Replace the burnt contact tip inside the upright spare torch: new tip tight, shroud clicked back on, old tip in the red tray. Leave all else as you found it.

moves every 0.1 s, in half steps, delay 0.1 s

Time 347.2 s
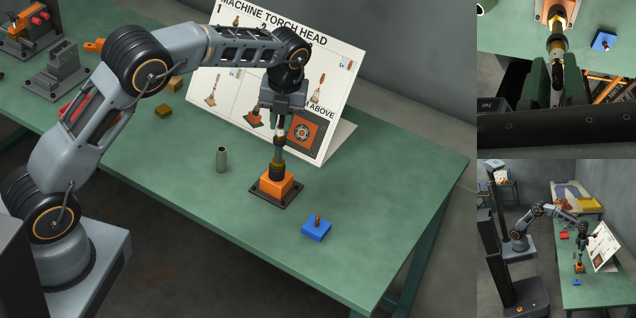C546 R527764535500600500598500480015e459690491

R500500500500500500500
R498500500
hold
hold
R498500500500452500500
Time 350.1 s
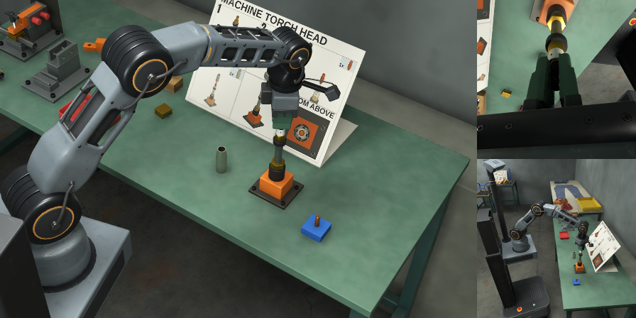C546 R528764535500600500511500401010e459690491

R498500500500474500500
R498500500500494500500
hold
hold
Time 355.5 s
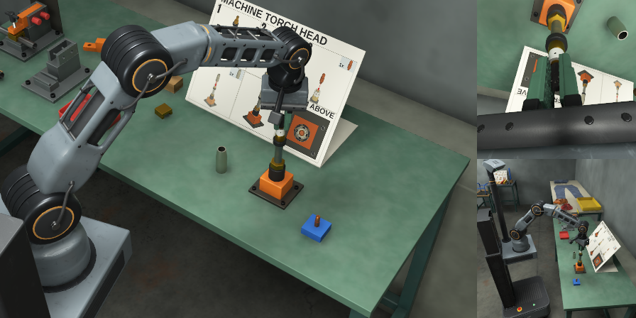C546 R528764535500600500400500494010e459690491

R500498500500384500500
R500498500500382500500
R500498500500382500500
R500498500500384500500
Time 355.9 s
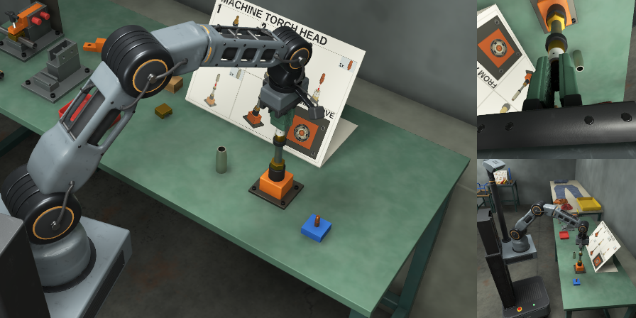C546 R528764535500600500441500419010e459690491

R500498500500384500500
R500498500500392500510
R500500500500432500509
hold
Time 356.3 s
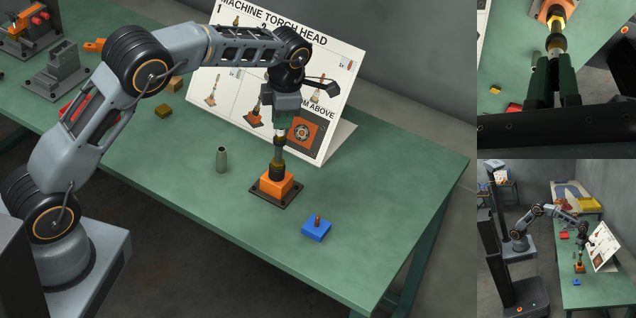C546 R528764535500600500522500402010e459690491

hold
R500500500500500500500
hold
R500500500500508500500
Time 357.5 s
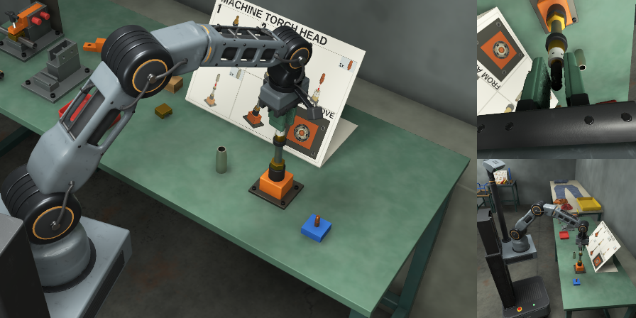C546 R528763535500600500422500438019e459690491

R498500500500616500500
R498500500500616500500
R500500500500616500500
R500500500500616502500
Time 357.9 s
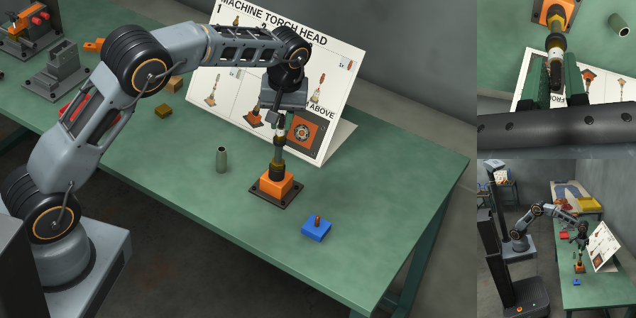C546 R527763535500600500402500520019e459689491

R500500500500616502500
R500500500500616500500
R500500500500616500500
R500500500500616500500
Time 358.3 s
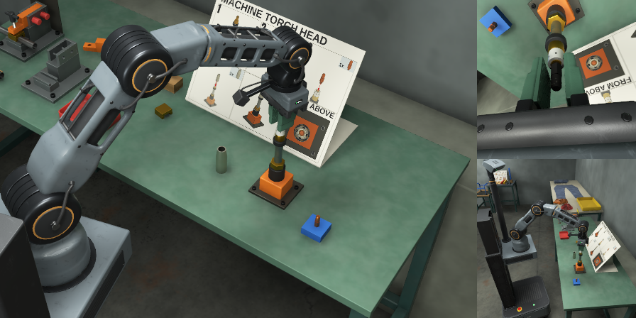C546 R527763535500600500452500588019e459690491

R500500500500616500500
R500500500500616500500
R500500500500616500500
R500500500500618500500
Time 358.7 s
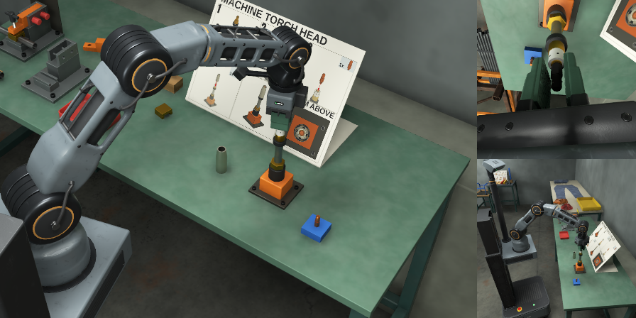C546 R527763535500600500536500593019e459690491

R500500500500616500500
R500500500500616500500
R500500500500616500500
R500500500500608500481
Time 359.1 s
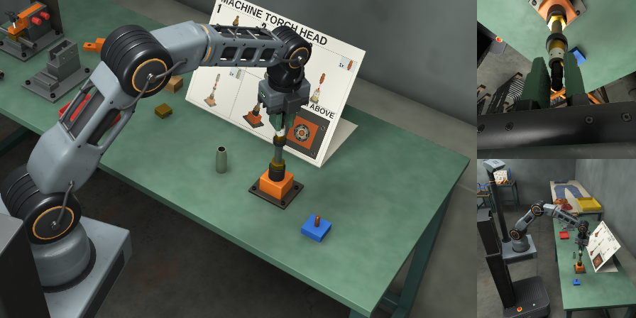C546 R527763535500600500595500532019e459690491

R500500500500568500500
hold
R500500500500504500500
hold
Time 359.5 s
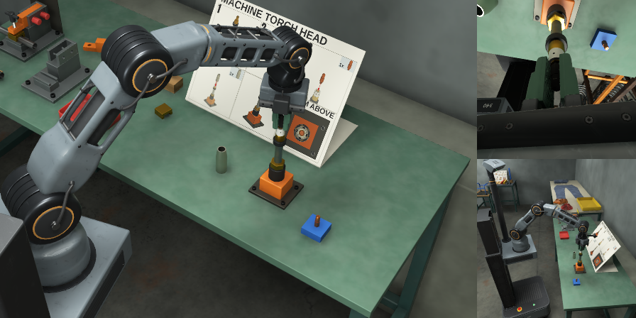C546 R528763535500600500598500480011e459690491

hold
hold
hold
R500500500500450500500
R500500500500402500500
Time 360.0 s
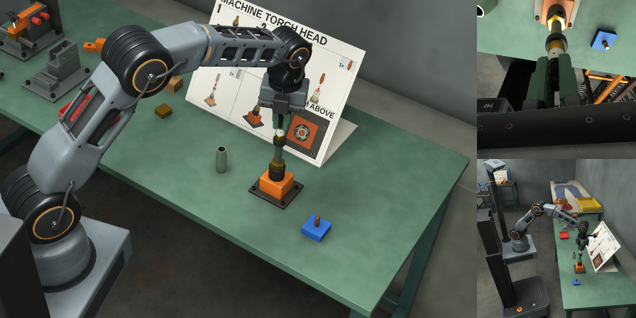C546 R528763535500600500599500484010e459690491

R500500500500386500500
R500500500500384500500
R500500500500384500500
R500500500500384500500
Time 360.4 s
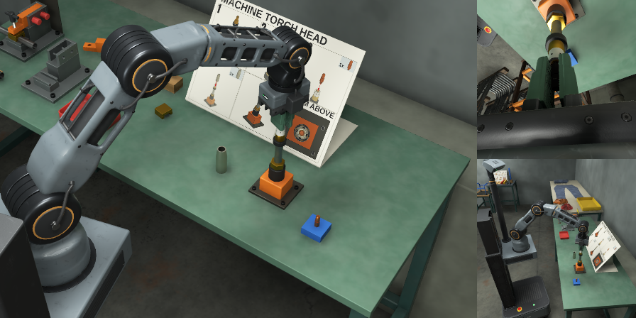C546 R528763535500600500576500565010e459690491

R500500500500384500500
R500500500500384500500
R500500500500384500500
R500500500500384500500
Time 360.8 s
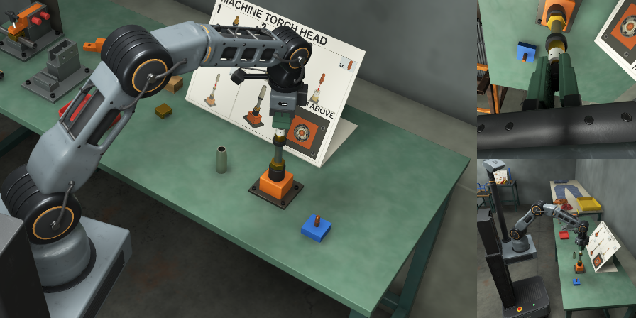C546 R528763535500600500500500600010e459690491

R500500500500384500500
R500500500500384500500
R500500500500382500500
R500500500500384500500
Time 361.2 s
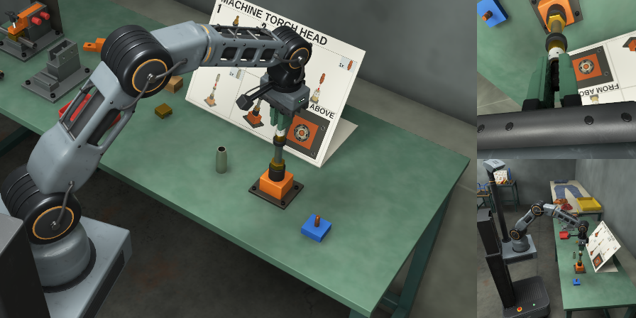C546 R528763535500600500424500564010e459690491

R500500500500384500500
R500500500500384500500
R500500500500384500500
R500500500500384500500
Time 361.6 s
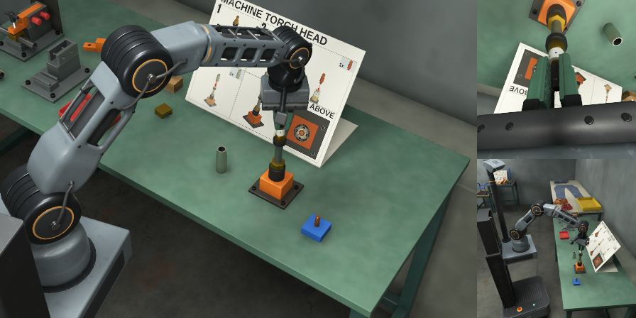C546 R528763535500600500401500483010e459690491

R500500500500382500500
R500500500500382500500
R500500500500384500500
R500500500500384500500
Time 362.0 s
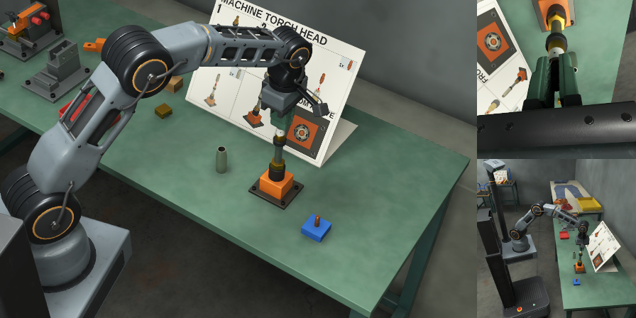C546 R528763535500600500450500413010e459690491

R500500500500384500500
R500500500500392500510
R500500500500432500509
R500500500500476500500
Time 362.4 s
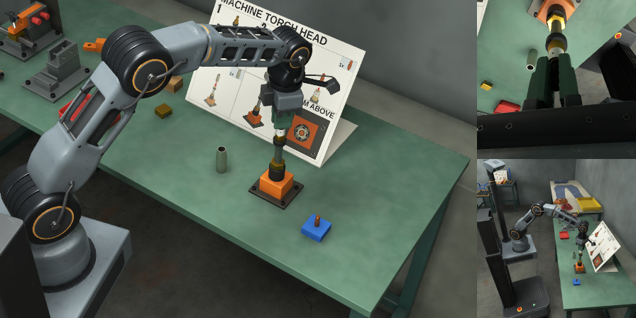C546 R528763535500600500528500404010e459690491

hold
R500500500502508500500
R500500500500548500500
R500498500500592500500
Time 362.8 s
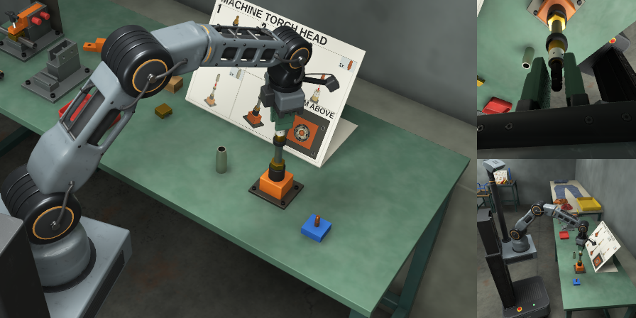C546 R528763535500600500526501403019e459690491

R500500500500614500500
R500500500500616500500
R500500500500616500500
R500500500500616500500
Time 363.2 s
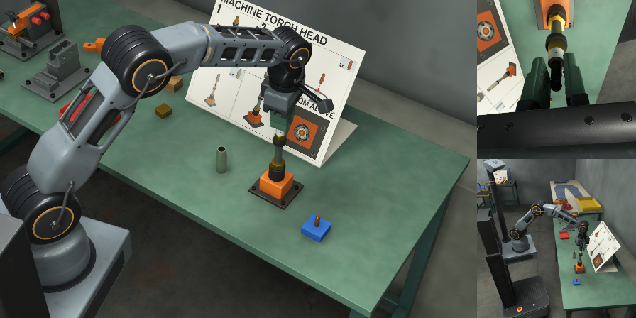C546 R528763535500600500446500416019e459690491

R500500500500616500500
R500500500500616500500
R500500500500616500500
R500500500500618502500
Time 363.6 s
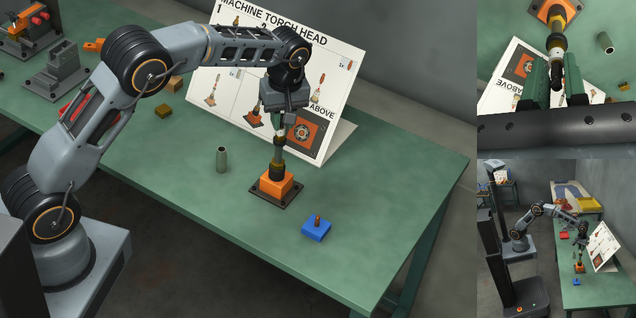C546 R528763535500600500401500487019e459689491

R500500500500618502500
R500500500500616500500
R500500500500616500500
R500500500500616500500
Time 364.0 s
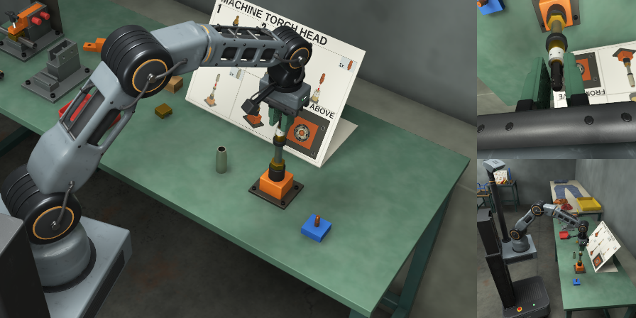C546 R528763535500600500426500568019e459690491

R500500500500616500500
R500500500500616500500
R500498500500616500500
R500500500500616500500
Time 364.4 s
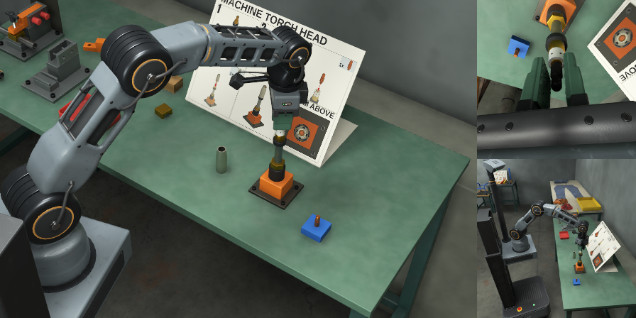C546 R528763535500600500505500600019e459690491

R500500500500616500500
R500500500500616500500
R500500500500616500500
R500500500502618500500
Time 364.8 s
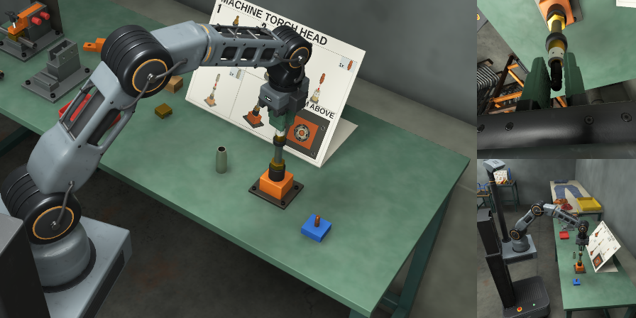C546 R528763535500600500579500561019e459690491

R500500500502616500500
R500500500500608500481
R500500500500568500500
R500500500500524500500
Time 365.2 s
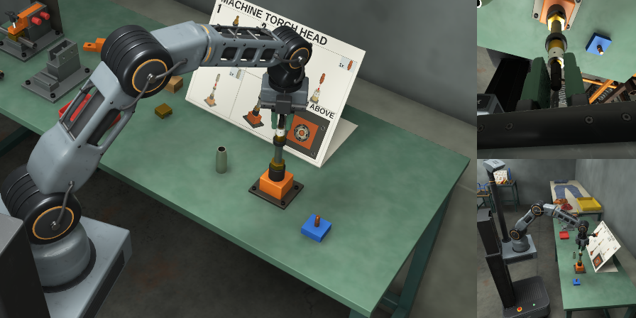C546 R528763535500600500599500485019e459690491

hold
hold
R500500500
hold
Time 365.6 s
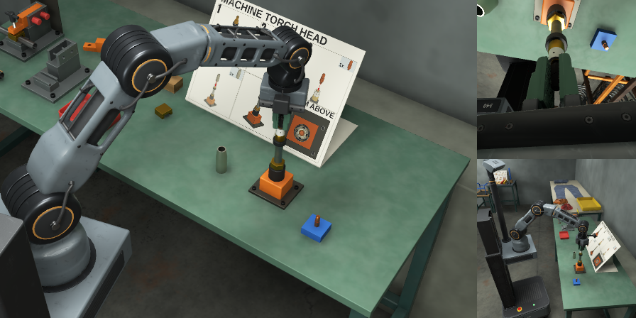C546 R528763535500600500598500481010e459690491

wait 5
R500502500500452500500
R500500500500404500500
R500500500500386500500
R500500500500384500500
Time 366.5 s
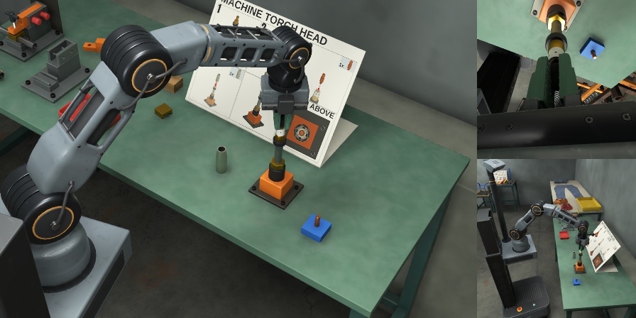C546 R528763535500600500599500515010e459690491

R500500500500384500500
R500500500500384500500
R500500500500384500500
R500500500500384500500
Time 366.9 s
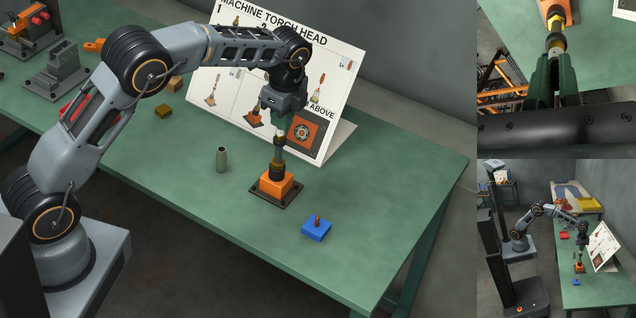C546 R528763535500600500552500585010e459690491

R500500500500382500500
R500500500500382500500
R500500500500384500500
R500500500500384500500
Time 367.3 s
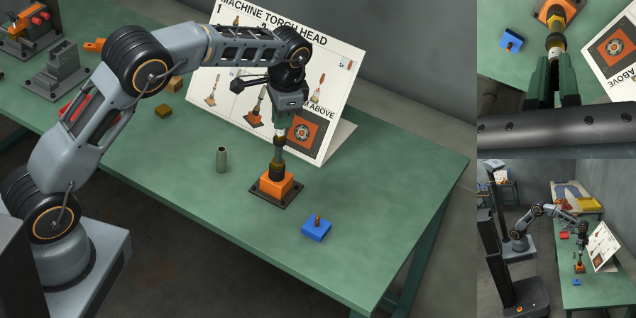C546 R528763535500600500467500595010e459690491

R500500500500384500500
R500500500500384500500
R500500500500384500500
R500498500500384500500
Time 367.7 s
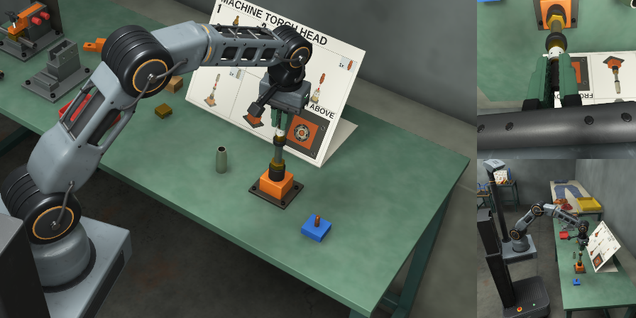C546 R528763535500600500407500536010e459690491

R500498500500384500500
R500498500502384500500
R500498500502384500500
R502498500500384500500
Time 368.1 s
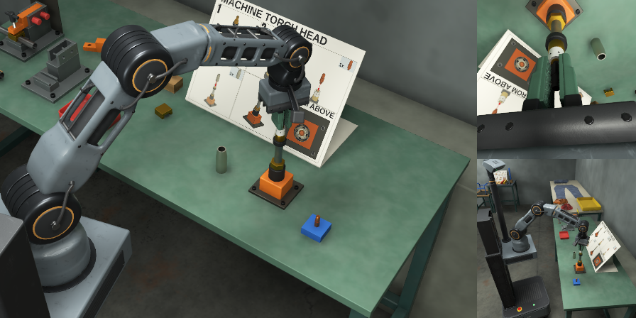C546 R528763535500600500412500452010e459690491

R502500500500384500500
R500500500500384500500
R500500500500384500500
R500500500500390498500
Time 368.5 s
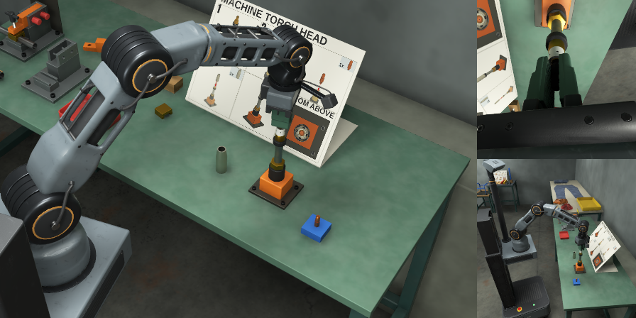C546 R528763535499600500480500402010e459690491

R500500500500430500500
hold
hold
hold
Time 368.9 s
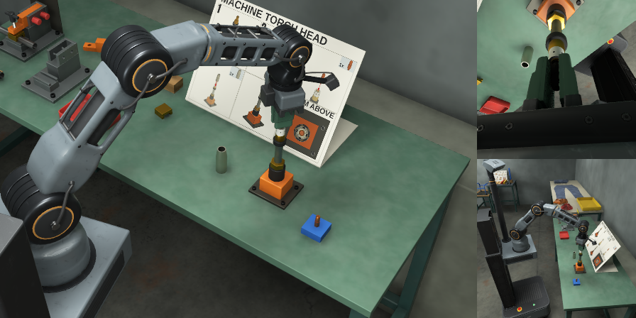C546 R528763535500600500532500405010e459690491

R500482500
R500462500
R496448502
R487446505
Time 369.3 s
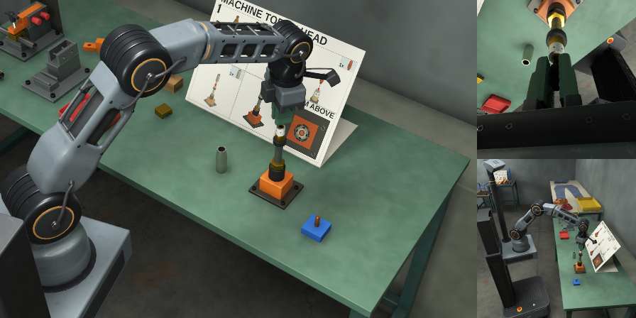C546 R528759535500600500532500405010e458689491

R467460516
R447480528502498500500
R420494543504492500500
R401500551506486499500
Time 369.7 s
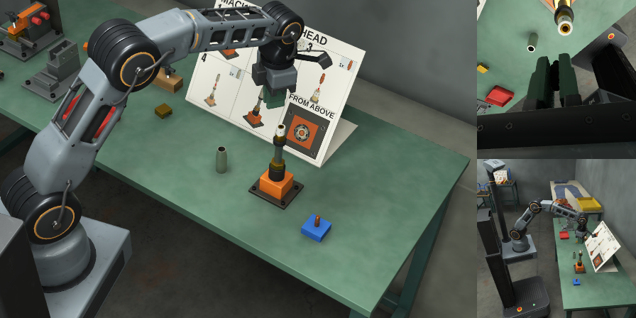C546 R521751538500600500532500405010e453685490

R391502556508482501500
R389502556510480501500
R389502556510480501500
R388500558510480499500
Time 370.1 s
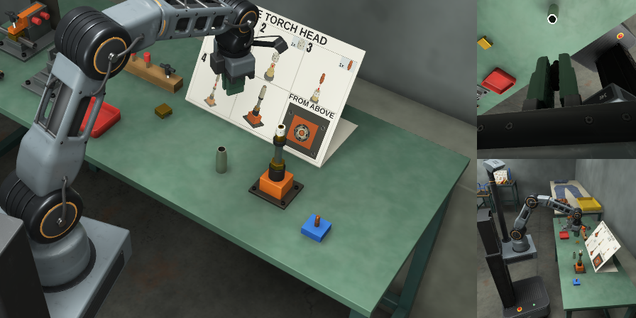C546 R498751550500600506544505410010e440678489

R390502558510480499500
R390502558510478499500
R392502558510480499500
R390502558510480499500
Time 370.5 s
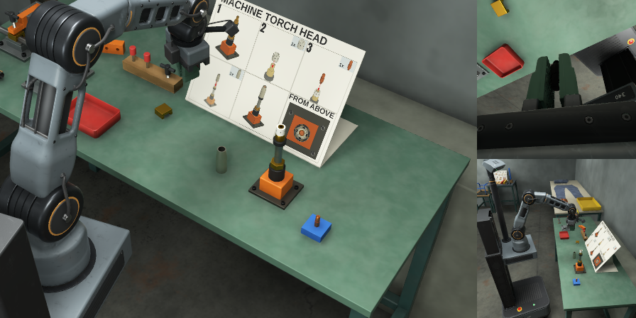C546 R474751562500599513557511419010e430675488

R390506558510480499500
R390510558510480497500
R392518558510480497500
R394526558510480497500
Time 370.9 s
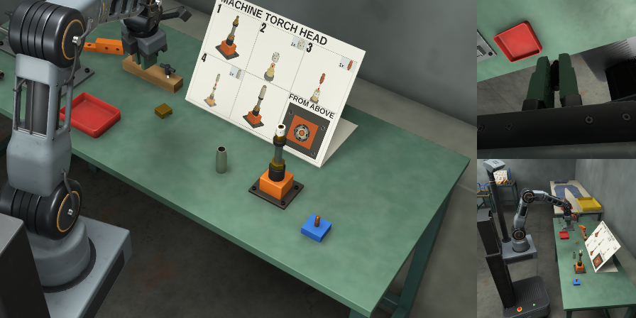C546 R450753574500598520569515429010e424674489

R397536555510480497500
R401546553510480497500
R411558548510480497500
R420570545510482495500
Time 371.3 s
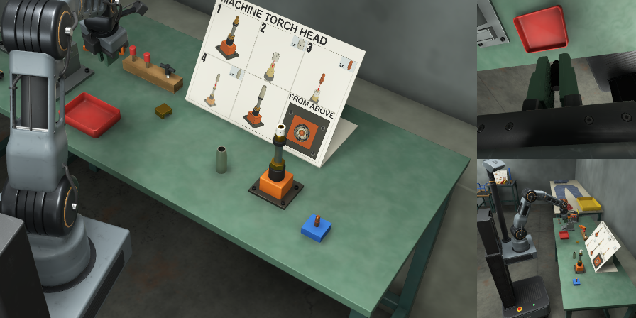C546 R427760585499597526579517441010e418677496

R434580537510482495500
R447590530510484495500
R462598522508488497500
R474602517506490497500
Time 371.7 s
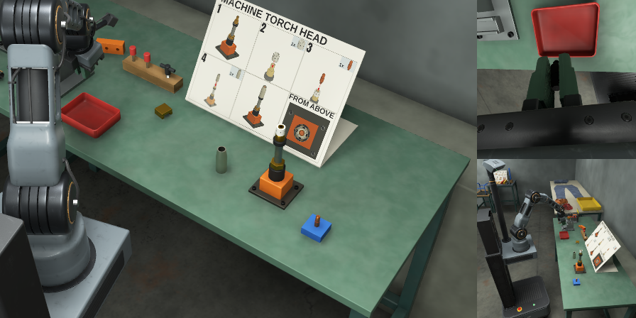C546 R412777593499595532587517453010e414683507

R485590510
R494568503
R500536500
R502512500
